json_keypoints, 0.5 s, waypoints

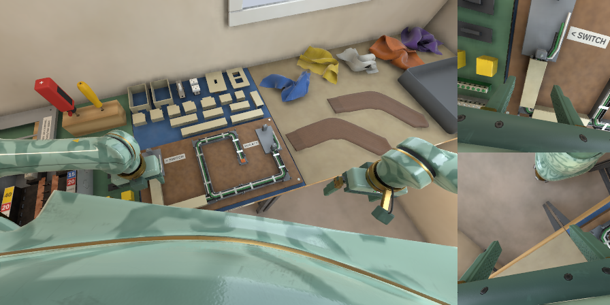R 276 -299 114, -1 0 -100, 0 100 0, 110. L 245 269 71, 1 1 -100, 42 -91 -1, 58. Base. Camera 91 8 646, 45 6 -89, 14 -99 0
{"right": {"points": [277.2, -299.1, 234.0, 276.3, -364.0, 113.9, 276.5, -234.0, 114.0]}, "left": {"points": [244.2, 267.9, 190.9, 261.5, 234.0, 70.6, 228.3, 304.6, 71.3]}, "base": [0.0, 0.0, 0.000]}

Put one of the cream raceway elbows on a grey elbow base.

{"right": {"points": [277.4, -299.0, 233.9, 276.5, -364.0, 113.8, 276.7, -234.0, 113.9]}, "left": {"points": [417.0, 365.8, 202.1, 433.6, 331.8, 81.8, 400.5, 402.5, 82.5]}, "base": [0.2, 0.0, 0.000]}
